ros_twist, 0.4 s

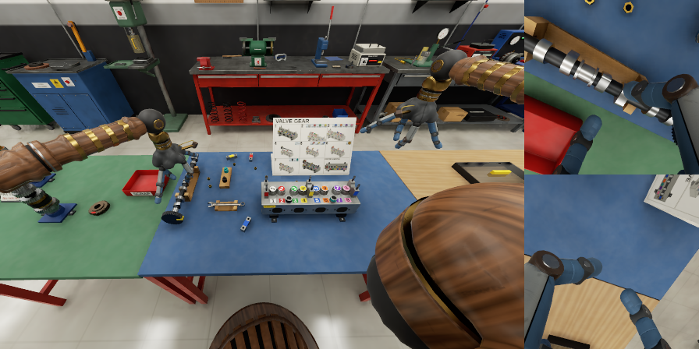R 501 -795 258, 0 0 -100, 74 -67 0, 39, tips 0 -29 179, 145 0 158, 0 29 178, -140 0 163. L 761 132 109, 0 0 -100, -56 -83 0, 45, tips 0 33 179, 146 0 157, 0 -32 179, -146 0 157. Base. Head -20 45. Camera 112 -31 692, 66 -24 -71, -35 -94 0

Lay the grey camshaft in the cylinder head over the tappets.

right_twist: {linear: {x: 0.000, y: 0.000, z: 0.000}, angular: {x: 0.00, y: 0.00, z: 0.00}}
right_gripper: {position: 0.039}
right_thumb: {thumb_x: 0.000, thumb_y: 0.000, thumb_z: 0.000}
right_index: {index_x: 0.000, index_y: 0.000, index_z: 0.000}
right_middle: {middle_x: 0.000, middle_y: 0.000, middle_z: 0.000}
right_ring: {ring_x: 0.000, ring_y: 0.000, ring_z: 0.000}
left_twist: {linear: {x: -0.007, y: -0.003, z: -0.072}, angular: {x: 0.00, y: 0.00, z: -0.02}}
left_gripper: {position: 0.045}
left_thumb: {thumb_x: 0.000, thumb_y: 0.000, thumb_z: 0.000}
left_index: {index_x: 0.000, index_y: 0.000, index_z: 0.000}
left_middle: {middle_x: 0.000, middle_y: 0.000, middle_z: 0.000}
left_ring: {ring_x: 0.000, ring_y: 0.000, ring_z: 0.000}
cmd_vel: {linear: {x: 0.000, y: 0.000}, angular: {z: 0.000}}
head: {pan: 0.00, tilt: 0.00}
